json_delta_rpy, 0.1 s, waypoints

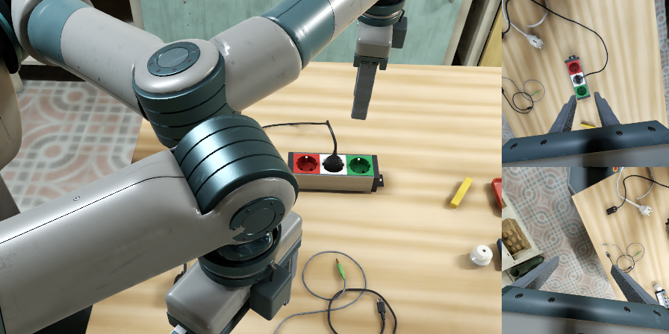R 665 9 252, 0 0 -100, 0 100 0, 128. L 553 483 180, 0 1 -100, -43 90 1, 44. Camera 824 -180 801, -40 53 -75, 80 60 -1

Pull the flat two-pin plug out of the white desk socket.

{"right": {"position": {"x": -0.2, "y": -0.7, "z": 0.1}, "rotation": {"roll": 0.1, "pitch": -0.1, "yaw": 0.0}}, "left": {"position": {"x": 12.4, "y": -14.7, "z": -37.4}, "rotation": {"roll": -0.1, "pitch": -0.2, "yaw": 6.9}}}
